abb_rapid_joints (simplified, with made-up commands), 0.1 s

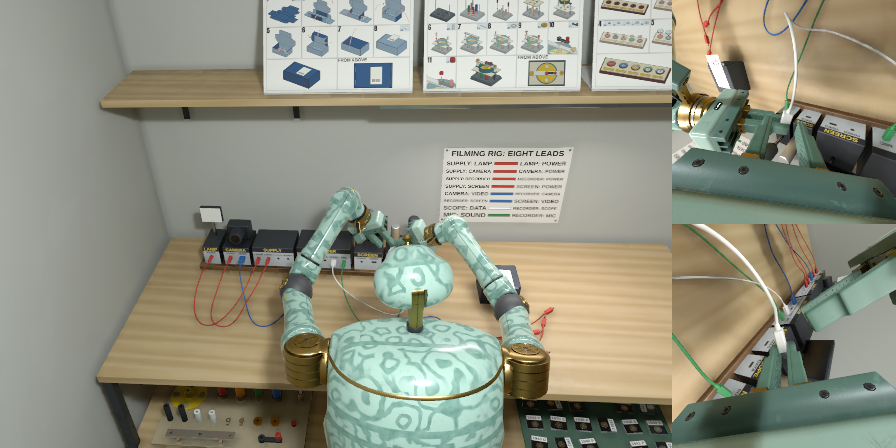R joints 84 9 -43 66 105 -78 78, 688 50 169, 23 83 -50, 16 48 86, 10. L joints 91 18 -38 76 117 -121 74, 654 82 209, 20 -54 -82, 30 83 -47, 33. Torso joints 186. Base. Camera -772 37 1262, 82 11 -57, 10 -99 -4
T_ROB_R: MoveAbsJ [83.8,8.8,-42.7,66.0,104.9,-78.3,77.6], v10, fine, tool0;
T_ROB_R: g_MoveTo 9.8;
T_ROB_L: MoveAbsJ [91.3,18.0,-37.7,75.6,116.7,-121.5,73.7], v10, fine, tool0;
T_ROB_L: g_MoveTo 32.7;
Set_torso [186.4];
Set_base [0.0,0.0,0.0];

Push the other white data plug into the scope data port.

T_ROB_R: g_MoveTo 0.0;
T_ROB_L: MoveAbsJ [90.7,17.8,-37.7,75.7,116.0,-121.0,73.3], v30, fine, tool0;
Set_base [0.1,0.0,0.0];
